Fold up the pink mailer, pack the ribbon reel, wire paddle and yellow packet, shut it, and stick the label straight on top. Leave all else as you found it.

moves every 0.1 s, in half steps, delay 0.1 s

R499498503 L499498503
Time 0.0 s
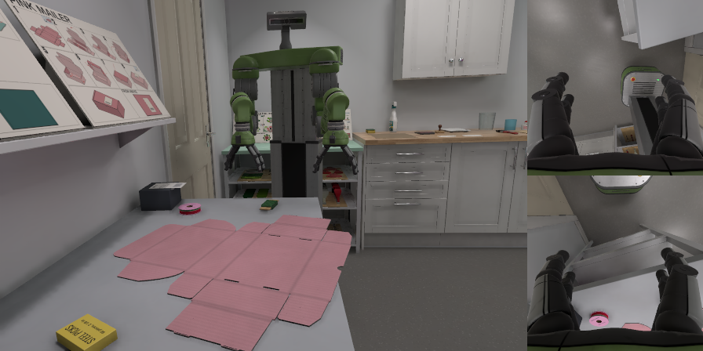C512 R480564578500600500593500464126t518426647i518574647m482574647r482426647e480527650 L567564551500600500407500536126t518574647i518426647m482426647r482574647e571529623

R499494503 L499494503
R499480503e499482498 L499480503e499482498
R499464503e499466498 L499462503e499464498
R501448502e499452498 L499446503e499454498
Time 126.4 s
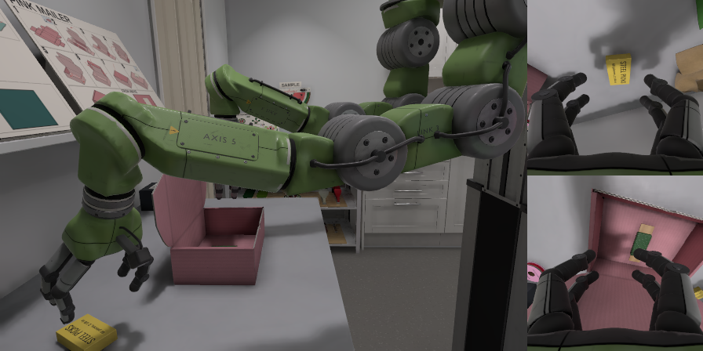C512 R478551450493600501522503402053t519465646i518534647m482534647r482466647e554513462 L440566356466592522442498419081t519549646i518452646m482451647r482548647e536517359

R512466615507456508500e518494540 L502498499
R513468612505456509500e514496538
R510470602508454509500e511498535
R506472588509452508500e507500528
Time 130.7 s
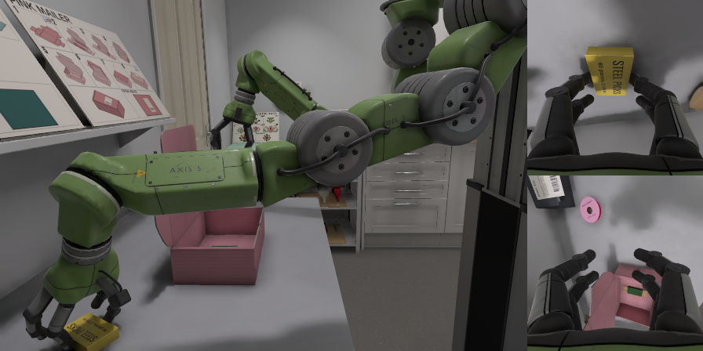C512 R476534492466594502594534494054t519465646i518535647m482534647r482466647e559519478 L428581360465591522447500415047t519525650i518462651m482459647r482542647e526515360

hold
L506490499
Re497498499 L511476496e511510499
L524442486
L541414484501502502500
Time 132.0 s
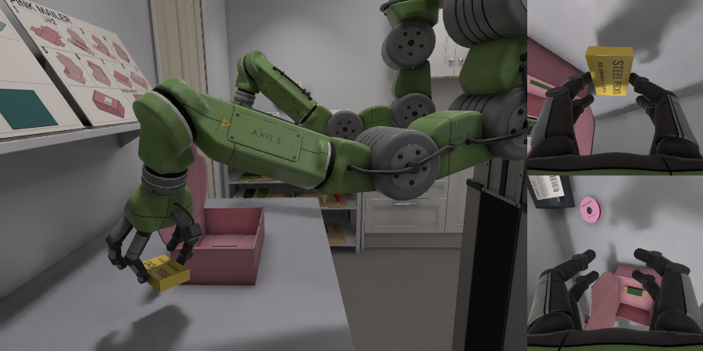C512 R476534492466594502594534494054t519465646i518535647m482534647r482466647e559519478 L460559371471591530427499432047t519525650i518462651m482458647r482542647e552522365

L567484582501534497500
L540492599501534497500
L518496614501534497500
L510498616502532499500
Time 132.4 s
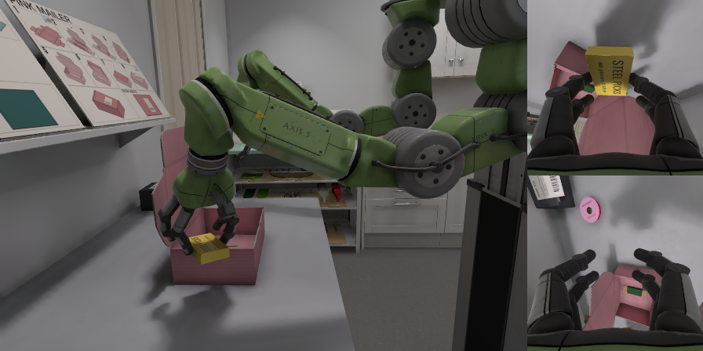C512 R476534492466594502594534494054t519465646i518535647m482534647r482466647e559519478 L474556387479591536413499450047t519525650i518462651m482458647r482542647e560523369

L508498615502532499500
L509498614502532499500
L509498614500530500500
L509496614501530502500
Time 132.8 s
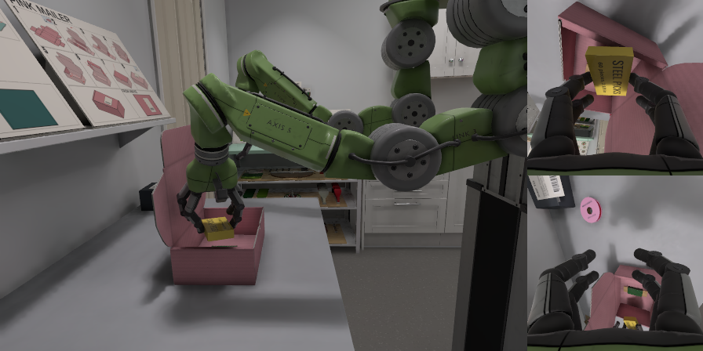C512 R475534492466594502594534494054t519465646i518535647m482534647r482466647e559519478 L475556411488591540404500471047t519525650i518462651m482458647r482542647e556522376

L507496613503530501500
L508498612503532501500
L508498612500530500500
L507498606500528500500
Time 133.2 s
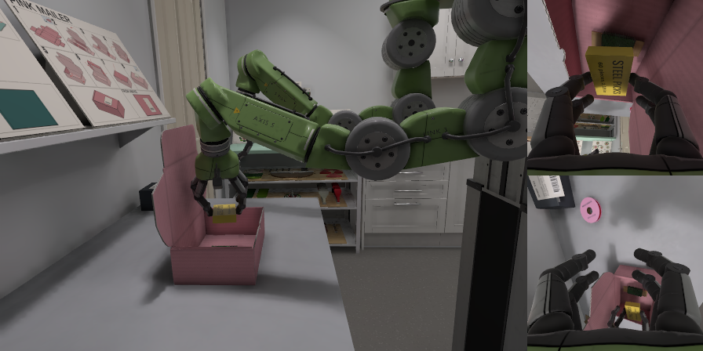C512 R476534492466594502594534494054t519465646i518535647m482534647r482466647e559519478 L477556434497591542400500492047t519525650i518462651m482458647r482542647e550519384

L506496568501518502500
hold
hold
L502498495
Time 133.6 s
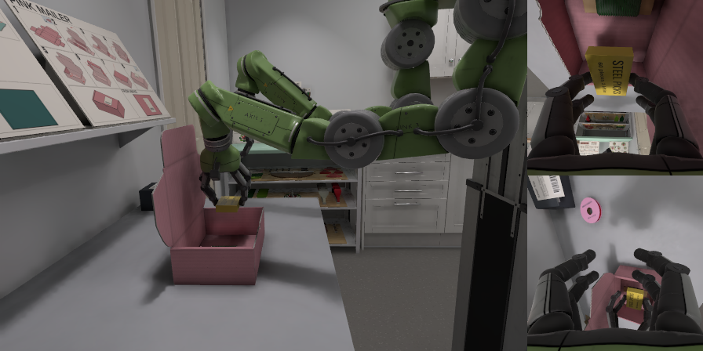C512 R475534492466594502594534494054t519465646i518535647m482534647r482466647e559519478 L478556449502591541400500506047t519525650i518462651m482458647r482542647e545516392

L502498495502500499500
L501498497
hold
hold
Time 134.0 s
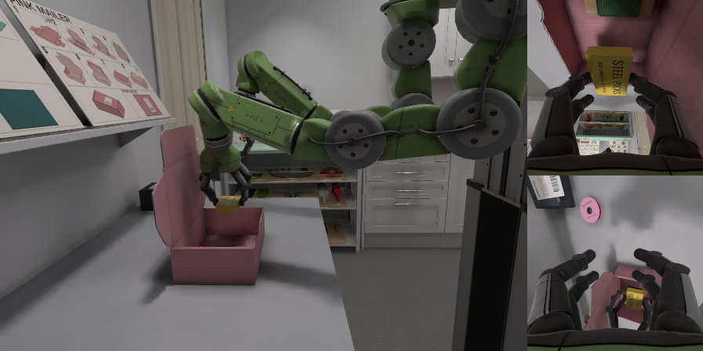C512 R476534492466594502594534494054t519465646i518535647m482534647r482466647e559519478 L478556449503591542400500506047t519525650i518462651m482458647r482542647e545516391

hold
L502498496
hold
hold
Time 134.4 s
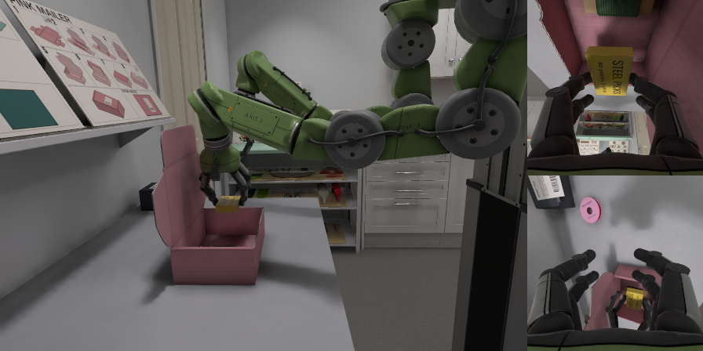C512 R476534492466594502594534494054t519465646i518535647m482534647r482466647e559519478 L478556449503591542400500506047t519525650i518462651m482458647r482542647e545516391

hold
L503542498
L503584498
L504612495
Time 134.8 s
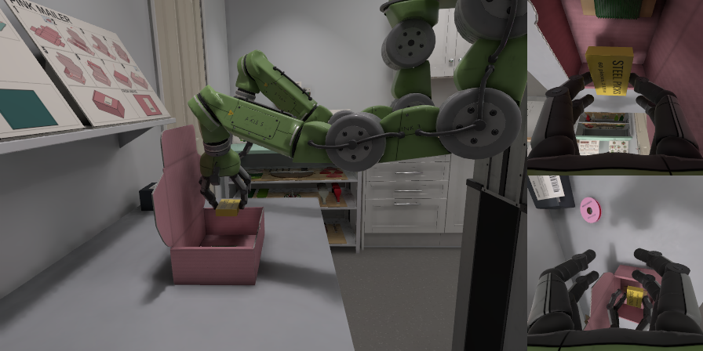C512 R476534492466594502594534494054t519465646i518535647m482534647r482466647e559519478 L478562449503591542400500506047t519525650i518462651m482458647r482542647e545517391

L502602496
L502574496
L502538499
L502512499
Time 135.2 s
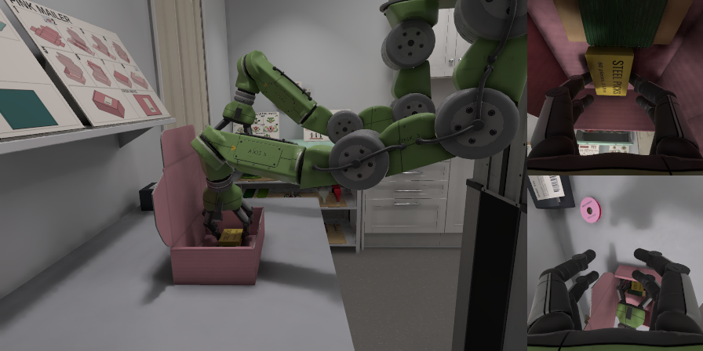C512 R476534492466594502594534494054t519465646i518535647m482534647r482466647e559519478 L478580448503591542400501506047t519525650i518462651m482458647r482542647e547525390

hold
hold
hold
R489514509491522505500t500497500i500503500m500503500r500497500 Lt500494499i500510499
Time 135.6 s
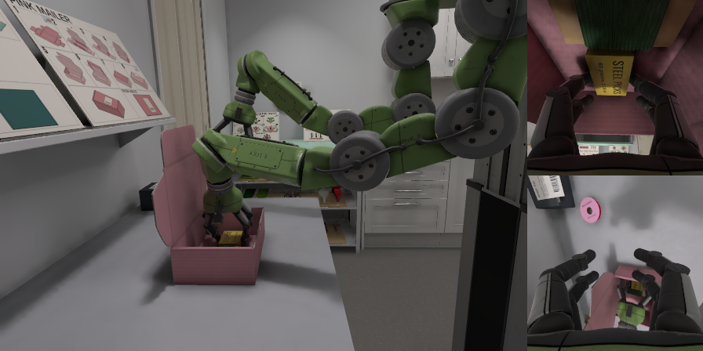C512 R476534492466594502594534494054t519465646i518535647m482534647r482466647e559519478 L478580448503591542400500506047t519525650i518462651m482458647r482542647e547526390

R476530518480542509500t500491500i500509500m500509500r500491500 L502498499t500498500i500503500
R470540524475554512500t500486500i500514500m500514500r500486500 L502494499t500501500i500499500
R469538527475554512500t500484500i500517500m500517500r500483500 L502482499i500498500m500498500r500502500
R471538526476554511500t500483500i500518500m500518500r500482500 L502446499t500502499i500498499m500497500r500503500
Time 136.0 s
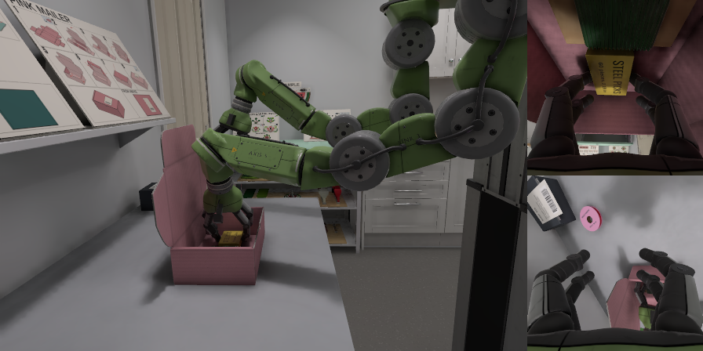C512 R470540496461592500586536464075t519454646i518545647m482545647r482455647e559522479 L478580448503591542400500506050t519527651i518461651m482458647r482542647e547526390

R470536524476556511500t500487501i500513500m500514500r500486500 L502408496t500502499i500498499m500496500r500504500
R471538521476556511500t500493500 L500390484498496501500t500505499i500498499m500494500r500506500
R470538524477554513500 L501396465496492500500t500512498i500497498m500490500r500511500
R470538524477554513500e501510502 L498422435491482500500t500515497i500497497m500489500r500511500e504478482
